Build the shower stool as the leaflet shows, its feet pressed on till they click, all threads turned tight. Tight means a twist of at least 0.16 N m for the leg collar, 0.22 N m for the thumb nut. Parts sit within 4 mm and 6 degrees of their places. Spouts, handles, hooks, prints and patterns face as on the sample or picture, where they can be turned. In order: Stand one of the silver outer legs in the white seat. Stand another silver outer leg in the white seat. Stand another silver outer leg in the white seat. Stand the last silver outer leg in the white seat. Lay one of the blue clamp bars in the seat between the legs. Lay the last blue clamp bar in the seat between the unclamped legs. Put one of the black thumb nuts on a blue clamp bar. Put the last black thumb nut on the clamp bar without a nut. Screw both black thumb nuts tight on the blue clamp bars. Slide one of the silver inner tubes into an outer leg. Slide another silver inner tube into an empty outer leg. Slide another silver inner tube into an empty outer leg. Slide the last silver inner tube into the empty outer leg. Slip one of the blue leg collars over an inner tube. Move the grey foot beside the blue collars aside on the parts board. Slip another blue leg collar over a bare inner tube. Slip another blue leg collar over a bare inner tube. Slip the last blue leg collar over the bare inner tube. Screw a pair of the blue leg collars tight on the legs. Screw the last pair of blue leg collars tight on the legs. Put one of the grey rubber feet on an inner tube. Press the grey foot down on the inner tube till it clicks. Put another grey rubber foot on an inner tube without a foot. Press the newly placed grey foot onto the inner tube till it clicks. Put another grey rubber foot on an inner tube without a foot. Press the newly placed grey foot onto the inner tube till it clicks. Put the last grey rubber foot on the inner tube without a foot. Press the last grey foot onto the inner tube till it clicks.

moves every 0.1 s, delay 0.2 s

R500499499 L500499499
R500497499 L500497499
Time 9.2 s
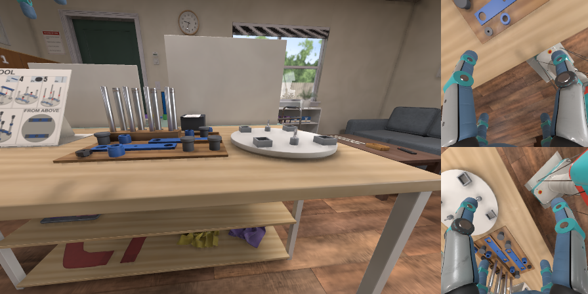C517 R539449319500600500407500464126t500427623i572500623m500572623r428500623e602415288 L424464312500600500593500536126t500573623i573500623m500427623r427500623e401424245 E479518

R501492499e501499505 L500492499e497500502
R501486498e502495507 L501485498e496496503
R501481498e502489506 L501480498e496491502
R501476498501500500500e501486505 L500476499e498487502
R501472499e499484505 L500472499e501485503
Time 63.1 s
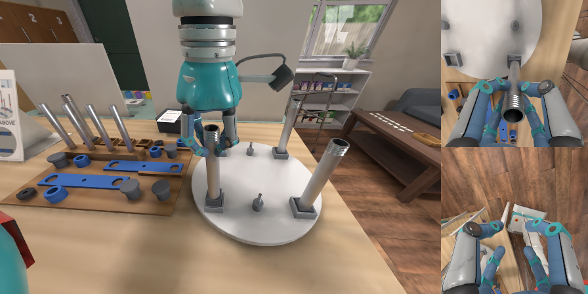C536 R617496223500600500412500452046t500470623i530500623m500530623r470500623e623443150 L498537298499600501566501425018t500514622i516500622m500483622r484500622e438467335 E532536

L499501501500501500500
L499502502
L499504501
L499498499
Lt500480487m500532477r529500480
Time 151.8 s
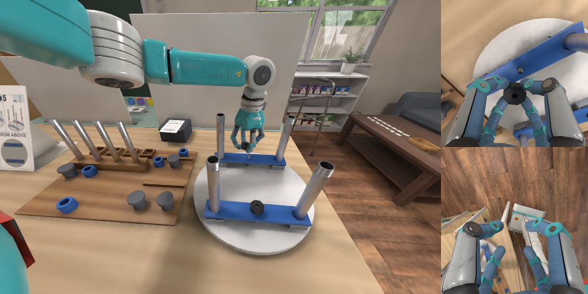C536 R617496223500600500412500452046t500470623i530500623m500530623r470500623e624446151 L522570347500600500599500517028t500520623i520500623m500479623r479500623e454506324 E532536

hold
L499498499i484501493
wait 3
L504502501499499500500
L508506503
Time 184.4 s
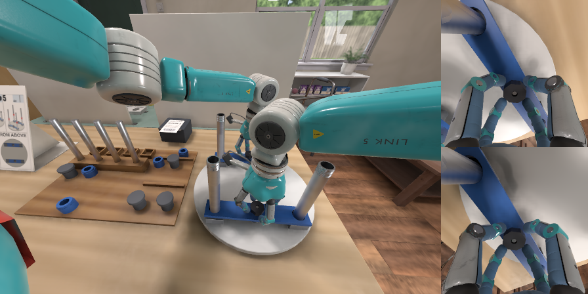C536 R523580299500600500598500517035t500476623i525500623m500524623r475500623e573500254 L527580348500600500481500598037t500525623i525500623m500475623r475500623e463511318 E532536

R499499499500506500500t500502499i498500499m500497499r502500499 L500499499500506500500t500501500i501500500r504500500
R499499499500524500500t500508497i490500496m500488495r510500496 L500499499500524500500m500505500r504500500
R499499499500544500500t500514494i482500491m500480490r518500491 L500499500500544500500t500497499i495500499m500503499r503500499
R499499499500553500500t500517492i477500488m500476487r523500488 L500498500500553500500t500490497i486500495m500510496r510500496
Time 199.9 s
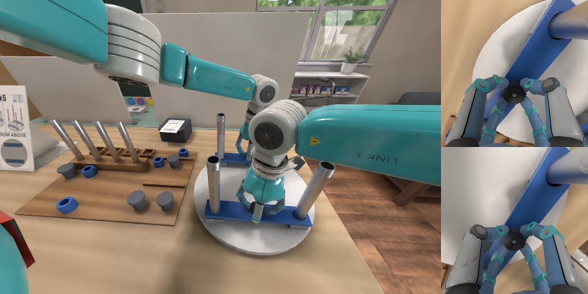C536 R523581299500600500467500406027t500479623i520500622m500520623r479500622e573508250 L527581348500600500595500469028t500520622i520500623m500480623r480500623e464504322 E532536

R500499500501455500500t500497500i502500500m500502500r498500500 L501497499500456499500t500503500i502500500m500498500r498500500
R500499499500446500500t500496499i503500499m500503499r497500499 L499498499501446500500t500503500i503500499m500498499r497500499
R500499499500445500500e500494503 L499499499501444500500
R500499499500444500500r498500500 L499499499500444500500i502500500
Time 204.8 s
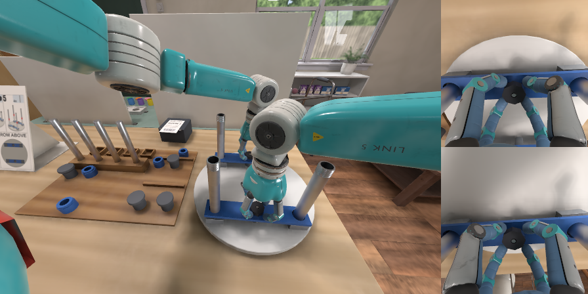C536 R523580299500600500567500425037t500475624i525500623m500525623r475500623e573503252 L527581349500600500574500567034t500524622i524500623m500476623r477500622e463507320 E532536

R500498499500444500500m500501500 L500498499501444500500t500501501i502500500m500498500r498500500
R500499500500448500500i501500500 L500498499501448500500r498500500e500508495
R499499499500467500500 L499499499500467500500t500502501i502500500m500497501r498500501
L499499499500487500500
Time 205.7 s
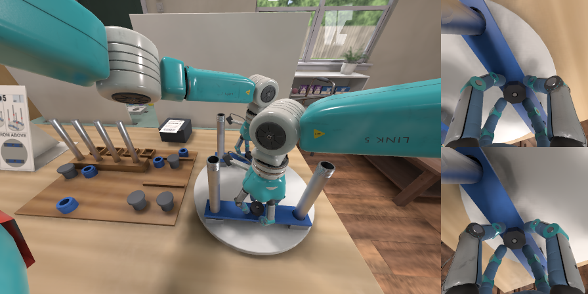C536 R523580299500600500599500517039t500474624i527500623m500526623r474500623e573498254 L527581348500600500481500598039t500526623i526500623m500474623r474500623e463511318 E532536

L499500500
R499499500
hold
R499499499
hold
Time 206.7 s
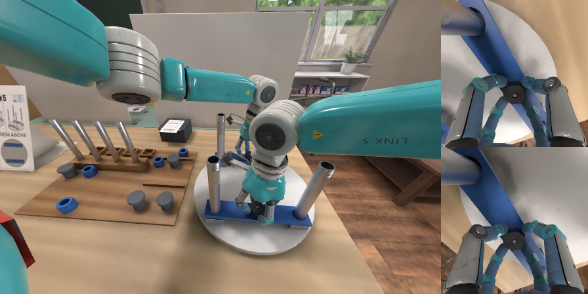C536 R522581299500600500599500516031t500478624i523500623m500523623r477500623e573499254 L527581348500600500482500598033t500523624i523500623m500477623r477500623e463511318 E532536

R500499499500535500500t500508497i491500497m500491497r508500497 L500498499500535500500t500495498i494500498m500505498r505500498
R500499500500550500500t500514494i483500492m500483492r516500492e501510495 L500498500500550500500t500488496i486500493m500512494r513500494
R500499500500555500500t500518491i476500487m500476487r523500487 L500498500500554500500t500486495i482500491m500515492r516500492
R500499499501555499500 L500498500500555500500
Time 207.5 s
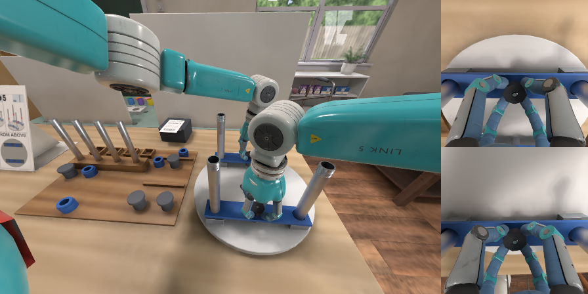C536 R522581299500600500546500411027t500480623i521500623m500521623r480500623e573504252 L527581348499600500588501547028t500521623i521500623m500480623r480500623e463506320 E532536

R500498499501556500500 L501497499499556499500t500485493i477500488m500521488r520500489
R500498499501543500500 L501497499500543500500
R500498499500521500500 L502497498500521500500
L502497498500506500500
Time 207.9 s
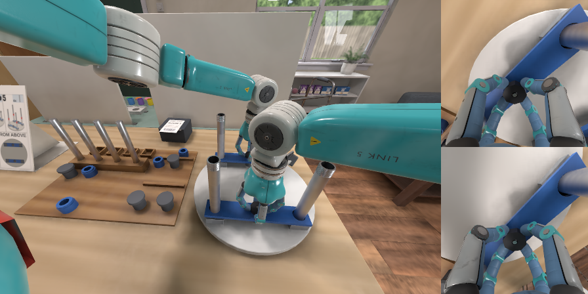C536 R522581299500600500477500403027t500480623i521500623m500521623r480500623e573507250 L527581348500600500598500479027t500521623i521500623m500481623r480500622e463505321 E532536

hold
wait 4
R500497498
hold
hold
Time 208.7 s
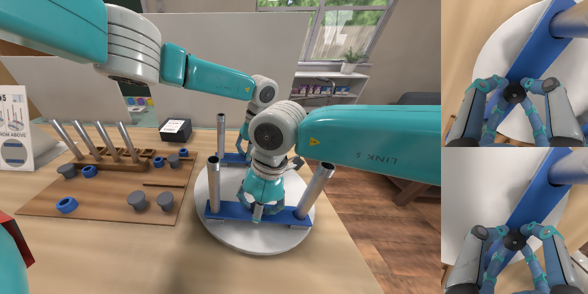C536 R522581299500600500468500405027t500480623i521500623m500520623r480500623e573507250 L527581348500600500595500469027t500521623i521500623m500480623r480500622e464504322 E532536

L500498499500500500500
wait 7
Rt500516492i479500489m500479489r521500488 Li478501488m501520489r520501490
Rt500508497i490500496m500489496r511500495 Lt500493497i489500495m501510495r510500496
R500498499500495499500t500499500i500500501m500500501r500500501 L501497498500495500500t500501500i500500501m500500501r500500501
R500498499500476499500t500498500i502500500m500502500r499500500 L501497498500476500500t500502500i502500500m500499500r499500500
R500498499500456500500t500497500i503500500m500503500r498500500 L501498498501456499500t500503500i502500500m500498500r497500500
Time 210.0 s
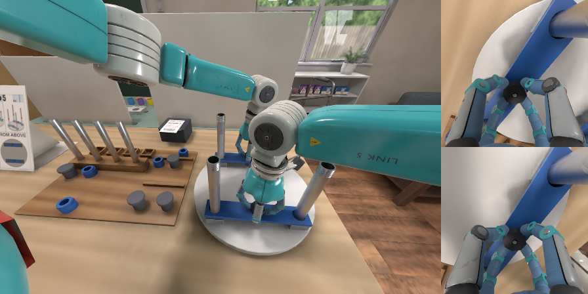C536 R522581299500600500468500405027t500480623i521500623m500521623r480500623e573507250 L527581348500600500595500469027t500521623i521500623m500480623r480500623e463504322 E532536

R500499499499447500500t500497499i503500499m500503499r497500499 L501499499501446500500t500503500i503500499m500498499r497500499
R500499499499445500500t500496499i504500499m500504499r495500499 L500499499500444500500t500502500
R500498499500444500500t500497500i503500500m500503500 L499499499500444500500m500499499
R500498499500444501500r497500500 L498498499500444500500
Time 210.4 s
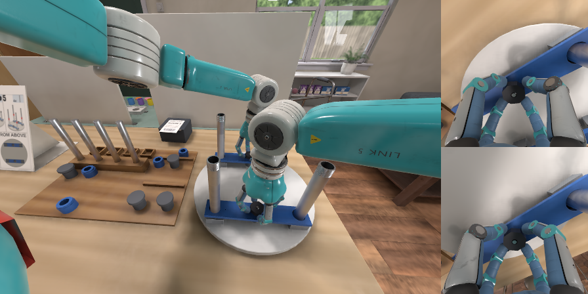C536 R523581299501600500531499405035t500476623i524500623m500524623r476500623e573504252 L527581348500600500595500532036t500525623i524500623m500476623r476500623e464506321 E532536

R500498499500444500500r499500500 L499498499501444500500
R500499499500444500500 L500499499501444500500i501500500m500498500r499500500
R499499499500444500500 L499499499500444500500t500501500r498500500
R499499500499448500500 L499499499500447500500e500508495
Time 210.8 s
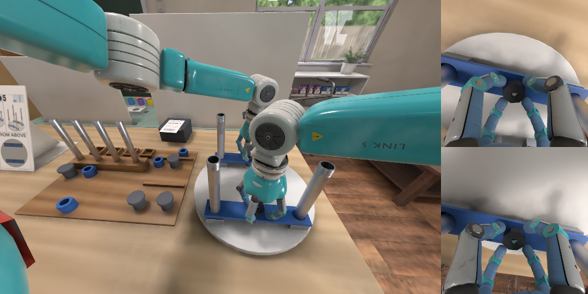C536 R523581299500600500586500449040t500473623i527500623m500526623r473500623e573501253 L527581348500600500550500587036t500525623i525500623m500476623r476500623e463507320 E532536

R499498500499467500500 L499499500500467500500
R499498499500488500500 L499498499500488500500
R500499499
hold
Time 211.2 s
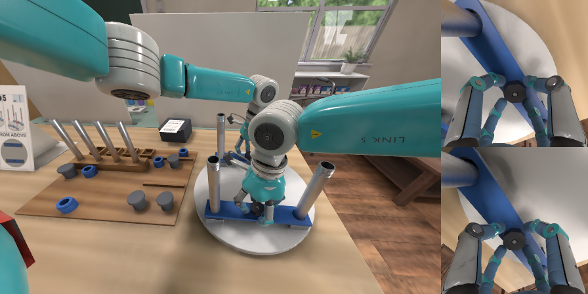C536 R523581299500600500599500515040t500473623i527500623m500527623r473500623e572498255 L527581348500600500483500599039t500526623i526500623m500474623r474500623e463509319 E532536

Rt500505500i496500500m500495500r504500500 L500499500t500497500i496500500m500503500r503500500
Rt500506500i495500500r505500500 Lt500496500m500504500r504500500
R500499499500501500500t500506500i495500500m500494500r505500500 L500499500500501500500t500496500i496500500
R500499499500502500500t500501500i495500500m500494500r505500500 L499498499500502500500t500496500i495500500m500504500r504500500
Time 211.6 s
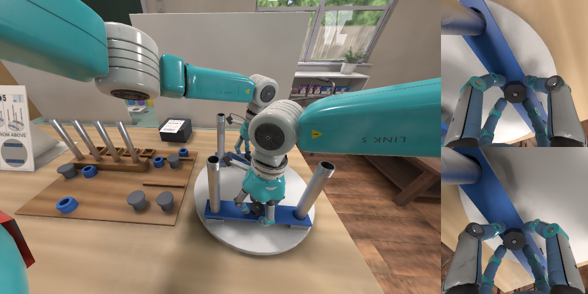C536 R523581299500600500599500517038t500474623i526500623m500526623r474500623e572498255 L527581348500600500481500598038t500526623i526500623m500474623r474500623e463509319 E532536

R501499499500506500500i499500500m500499500r505500500 L500498499500506500500t500501500i498500500m500504500r504500500
R500499499500524500500t500505498i495500498m500495498r504500498 L500499499500524500500i501500500m500504500r501500500
R500499499501543500500t500512495i486500494m500487494r512500494 L500499499500544500500t500495498i494500497m500505498r505500498
R500499500501553500500t500518492i478500489m500479489r519500490e501510496 L499498500500553500500t500488495i484500493m500512494r512500494
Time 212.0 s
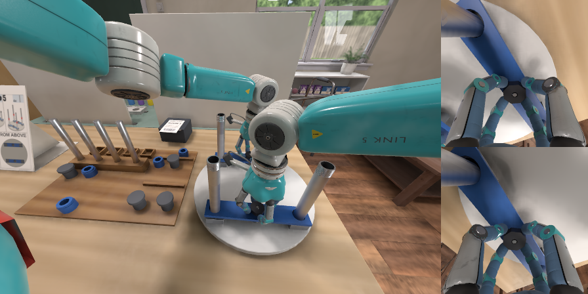C536 R523581299500600500599500513032t500477624i523500624m500522624r478500624e573498254 L527581348500600500485500599032t500523623i522500624m500478623r477500623e463509319 E532536

R500499500500556500500t500518491i476500487m500477488r521500489 L500498500500555500500t500483493i477500489m500520489r521500490
R500498500500556500500i477500488 L500497500500556500500i478500489m500521488r521500489
R500498499500556500500 L500497499500556500500
R501498499501556499500 L501497499500556500500m500521489
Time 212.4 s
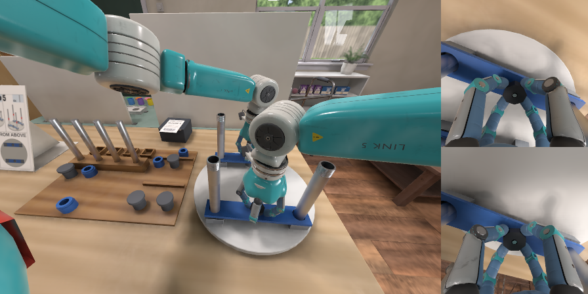C536 R523581299500600500583500445028t500479623i521500623m500520623r480500622e573502253 L527581348500600500554500584028t500521622i521500622m500480622r480500622e463507320 E532536

R501498499501555499500 L501497499499556500500
R501498499500555500500 L501497499499555500500
R501498499500552500500 L501497499500552500500
R501498499500533499500 L501497499500533499500
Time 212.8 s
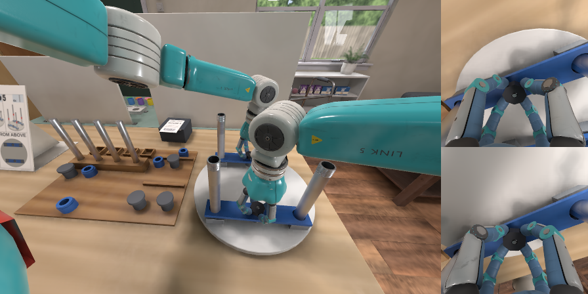C536 R523581299500600500517500401027t500479623i521500623m500520623r480500622e573505251 L527581348500600500598500518027t500521622i521500622m500480622r480500622e464505321 E532536

R501498499500513499500 L501497499500512500500
L501497499500502500500
hold
R501498499500499500500t500513494i483499492m500483492r516499492 Lt500489495i484499493m500516492r516499493
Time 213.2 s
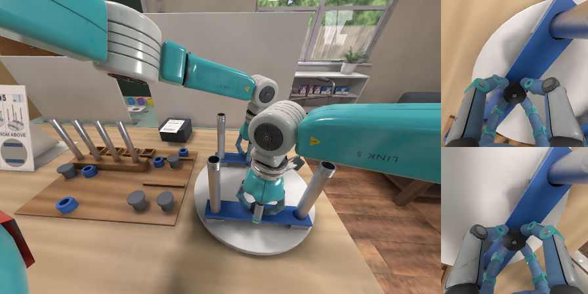C536 R523581299500600500467500406027t500479623i521500623m500520623r480500622e573507250 L527581348500600500595500469027t500521622i520500622m500480622r480500622e464503322 E532536

R501498499500498500500t500504498i494500498m500494498r506500498 L501497499500499500500t500496499i494500498m500506498r506500498
R501498499500494500500t500499500i501500500m500501500r499500500 L501497499500495500500t500501500i501500500m500499500r499500500
R501498499500476500500t500498500i502500500m500502500r498500500 L501497499500476500500t500502500i502500500m500498500r498500500
R501499499500456500500t500497500i503500500m500503500r497500500 L500498499500455500500t500503500i503500500m500497500r497500500e499507497
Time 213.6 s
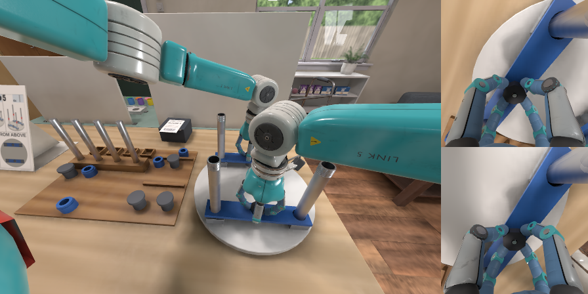C536 R523581299500600500467500405028t500479623i521500623m500520623r479500623e573507250 L527581348500600500595500469028t500521623i521500623m500480622r479500622e464503322 E532536

R500499499500445500500t500497500i503500500m500503500r497500500 L499499498500445500500
R499499499500444500500 L499499498501444500500t500502500r499500499
R499498499500444500500 L499499499501444500500
R499498499500444500500i501500500m500502500 L499499499500444500500i501500500
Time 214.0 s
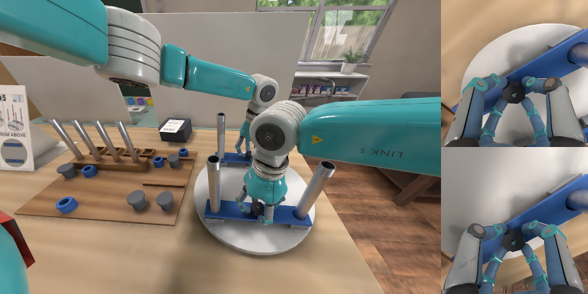C536 R523581299500600500521500402035t500475623i524500623m500524623r475500623e573504252 L527580348500600500597500523035t500524623i524500623m500476623r476500623e463505321 E532536

R499498500500444500500i501500500 L499499500500444500500m500499500
R499499499500444500500r499500500 L499498500500444500500t500501500i501500500m500498500r499500501
R500499499500444500500 L499499499501444500500i501500500r498500501
R500499499499448500500 L500499499501448500500t500501500i501500500
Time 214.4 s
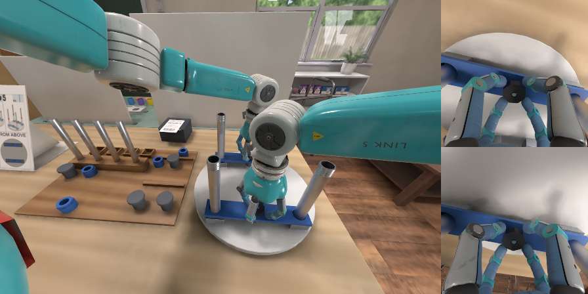C536 R523581299500600500591500458039t500474623i526500623m500526623r474500623e573499254 L527580348500600500540500592036t500525623i525500623m500475623r476500622e463507320 E532536

R500498500500467500500 L500499499500467500500i501500500m500499500
R499498499500488500500
R500499499500498500500
hold
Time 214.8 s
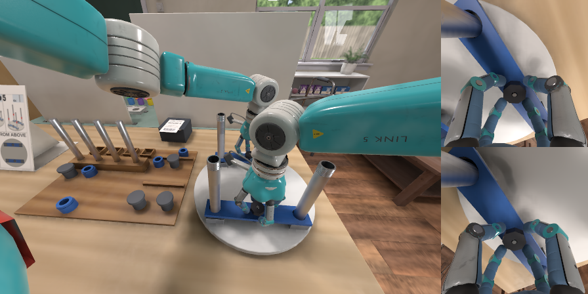C536 R523581299500600500599500517039t500474623i526500623m500526623r473500623e573498255 L527581348500600500481500598039t500526623i526500623m500474623r474500623e463509319 E532536

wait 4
R499499499
hold
hold
hold
R499498500500501500500t500506500i495500500m500494500r505500500 Lt500496500i495500500m500505500r504500500
L500498499500501500500
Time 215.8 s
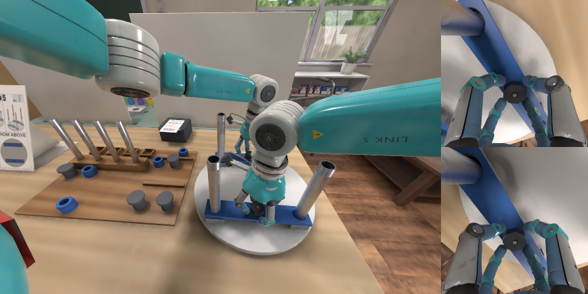C536 R523581299500600500599500517039t500474623i526500623m500526623r473500623e573498255 L527581348500600500482500598039t500526623i526500623m500474623r474500623e463509319 E532536

R500498500500501500500t500506500i495500500m500494500r505500500e500503498 Lt500496500r504500500
R500498499500505500500t500504500i494500500r505500500 L500498499500505500500t500496500i495500500m500505500r504500500
R500499499500524500500t500501499i497500500m500499499r501500500 L500499499500524500500t500501500i499500500m500505500r504500500e500501499
R500499499500544500500t500508497i491500496m500489496r509500497 L500499499500544500500t500499500i498500500m500501500r501500500
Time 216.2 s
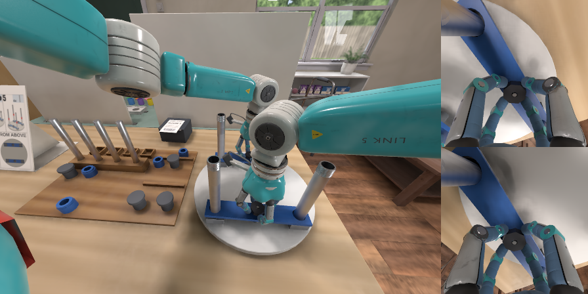C536 R523581299500600500599500515030t500478624i522500624m500522624r477500623e572499254 L527581348500600500483500599031t500523623i523500623m500478623r477500623e463509319 E532536

R500499499500554499500t500513494i483500491m500481491r516500492 L500499499500554500500t500493497i490500495m500509496r509500496
R500499499500555499500t500513494i483500491r516500492 L500498500500556500500t500486494i481500491m500516492r516500492
R500498499501555500500t500514493i483500491m500482491r517500492 L500498500500555500500t500483492i476500487m500522488r522500488
R500498499501556500500t500514493i482500490m500481490r517500491 L500498499500555500500r521500489
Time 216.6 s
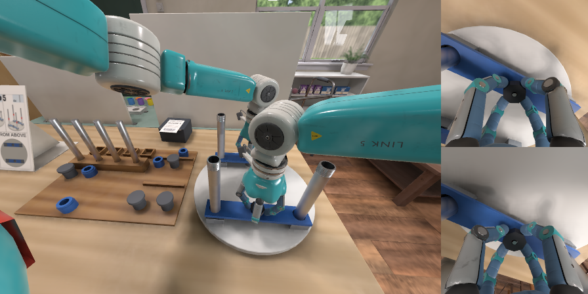C536 R523581299500600499584500445027t500480623i521500623m500521623r479500623e573501253 L527581348500600500554500584028t500521623i521500623m500480623r479500622e463507320 E532536

R500498499500556500500i481500491m500480490r518500491 L500497499500556500500t500487494i481500491m500518491r517500492
R500498499500556500500t500516492i479500489m500478489r520500490 L500497499499556500500t500490496i484500493m500515493r514500494
R500498499501556500500e499512495 L501497499499556500500
R500498499501552499500m500477488r521500489 L501497499500552499500
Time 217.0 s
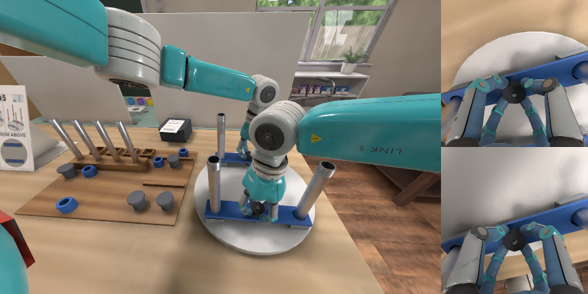C536 R523581299500600500527500404027t500480623i520500623m500521623r480500623e573503252 L527581348500600500596500528027t500521623i521500623m500480623r480500622e464505321 E532536

R499498499500533499500t500516492i478500489 L501497499500533499500t500489495i483500492m500516492r515500493
R499498499500512500500 Lt500487494i481500491m500519491r518500492
L501498499500502500500t500485493i479500489m500521489r520500490
Lt500485492i478500488m500522488r521500489
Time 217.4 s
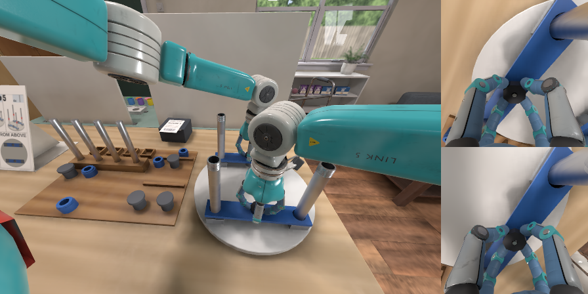C536 R523581299500600500467500406027t500480623i520500623m500520623r480500623e573507250 L527581348500600500595500469028t500521623i521500623m500480623r480500623e464503322 E532536

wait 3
R499497499
hold
hold
Rt500509496i488500495m500488495r511500495 L501497499500499500500t500493497i489500495m500512495r511500495
R499497499500495500500t500499500i499500500m500499500r501500500 L501497499500495500500t500501500i499500500m500501500r501500500
R499497499500476500500t500498500i501500500m500501500r499500500 L501498499500476500500t500501500i501500500m500499500r499500500
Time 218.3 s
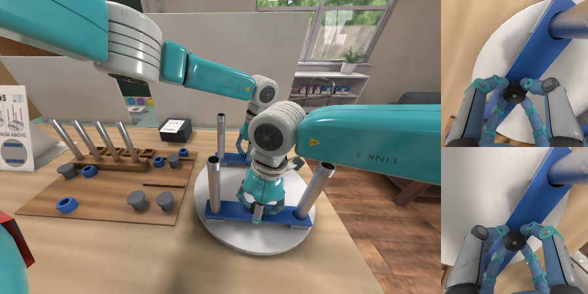C536 R523581299500600500468500405027t500480623i520500623m500520623r480500623e573507250 L527581348500600500595500468027t500520622i520500622m500480623r480500622e464503322 E532536

R499498499500456500500t500498500i502500500m500503500r497500500 L500498499501455499500t500502500i502500500m500498500r498500500
R500498499500447500500t500497499i503500499m500504499r496500499 L500498498501445500500t500503500i503500500m500497500r497500500e498508496
R500498499500445500500t500496499i504500499m500505499r495500500 L499499499500444500500t500503500i503500500
R500498500500444500500m500503500r497500501 L499499499500444500500m500499499
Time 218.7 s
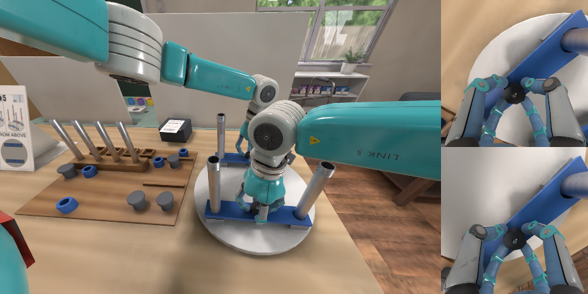C536 R522581299500600500501500400032t500477624i523500624m500523624r478500623e573505251 L527581349500600500600500502032t500522623i522500623m500477624r477500623e464504322 E532536

R500499499500444500500t500498500i502500500 L499499499501444500500m500499500
R500499499500444500500r499500500 L500499499501444500500t500501500i501500500m500499500r499500500
R500499499499444500500 L499499499500444500500i501500500m500498500r499500500
R500499500500444500500 L499499499500444500500t500501500i501500500r499500500
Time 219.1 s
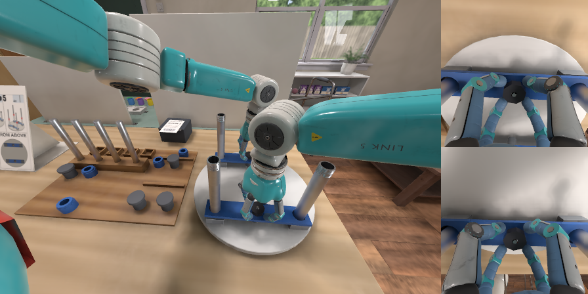C536 R522581299500600500574500432040t500473623i527500623m500527623r474500623e573501253 L527581348500600500567500575036t500525623i525500623m500475623r475500623e463507320 E532536

R499499500500448500500 L499499499500448500500i501500500r499500500
R500498499500467500500 L500498499500467500500
L500498500501487500500
R500499499500498500500 L499498500
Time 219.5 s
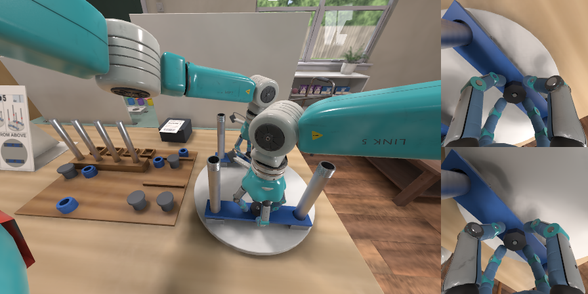C536 R522581299500600500600500506040t500473623i527500623m500527623r473500623e572498254 L527581348500600500492500600039t500526623i526500623m500474623r474500623e463509319 E532536

L499498499500500500500
L499499499
hold
hold
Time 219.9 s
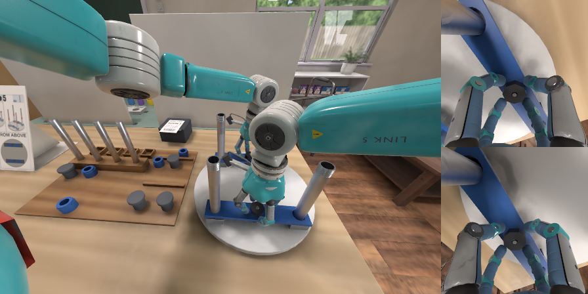C536 R522581299500600500598500517040t500473623i527500623m500527623r473500623e572498255 L527581348500600500481500598039t500526623i526500623m500473623r474500623e463509319 E532536

hold
hold
R500499500
hold
R500499499
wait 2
Rt500504500i495500500m500495500r505500500 L500498500500501500500t500496500i495500500m500505500r505500500
R500499499500501500500
R500499499500502500500t500504500i495500500m500494500 L500498499500502500500i495500500m500505500r505500500
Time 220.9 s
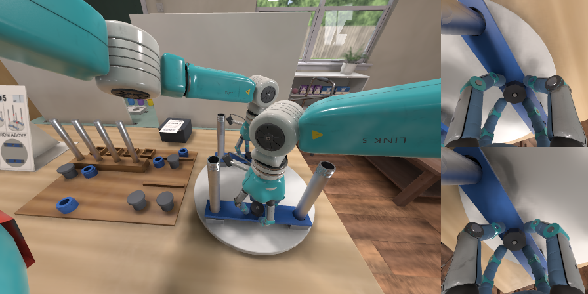C536 R523581299500600500599500517040t500473623i527500623m500527623r473500623e572498254 L527581348500600500481500598039t500526623i526500623m500473623r474500623e463509319 E532536

R500498499500506500500t500504500i495500500m500494500r505500500 L499498499500506500500t500496501m500505500r506500500
R500498499500524499500t500504500i499500500m500497500r505500500 L500498499500524500500t500501500i500500499m500505500r501500500
R500499499500543499500t500502499i495500498m500495498r504500498 L500499499500543500500t500497498i493500497m500506497r507500497
R500499499501553500500t500509496i486500494m500486493r512500494e501510496 L500499499500553500500t500491495i484500493m500514493r515500493
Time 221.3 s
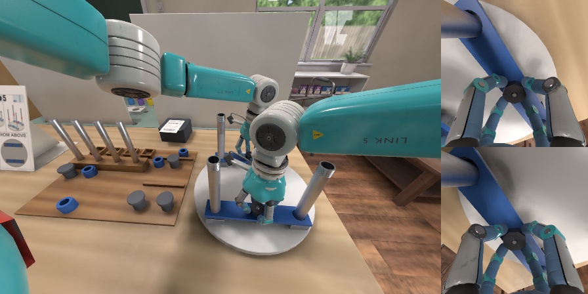C536 R523581299500600500600500509031t500477623i523500624m500522624r478500623e573498254 L527581348500600500490500599031t500523624i523500624m500478624r478500624e463509319 E532536

R500499499501556500500t500511495i482500492m500482491r516500492 L499498500500555500500t500486494i479500490m500518490r519500490
R500498499500556500500t500511495m500483492 L500498500500556500500m500518491
R500498500500556500500r515500493 L500497500500556500500i480500491r519500491
R500498500501556500500t500512495i483500492r516500493 L500497500500556500500t500487494i479500490m500519490r520500490
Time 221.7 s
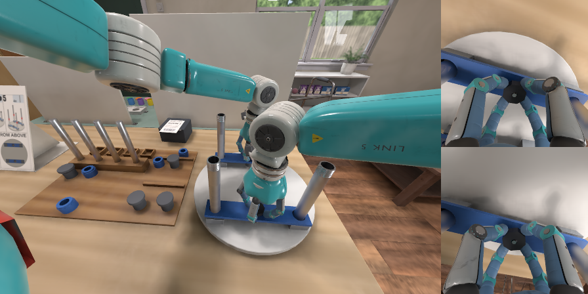C536 R523581299500600500577500437029t500478623i521500623m500520623r479500623e573501253 L527581348500600500562500579028t500521622i521500622m500480622r480500623e464507320 E532536

R500498500501556500500t500513494i481500491m500481491r518500491 L501497500499556500500t500486493i478500489m500521489r521500489e500498500
R500498500500556500500t500515493i479500489m500479489r521500490 L501497500499556500500
R500498500500552500500m500478489r522500489 L501497500500552499500
R500498499500533499500m500478488 L501497500500533499500
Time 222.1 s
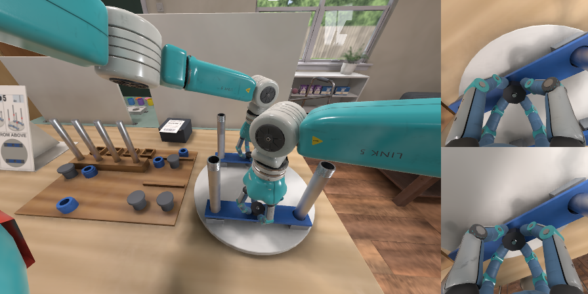C536 R523581299500600500507500400028t500478623i520500623m500520623r479500623e573504251 L527581348500600500600500508027t500521622i521500622m500480622r480500623e464505321 E532536

R500499499500498500500t500514493r522500488 L500498499500498500500
hold
hold
hold
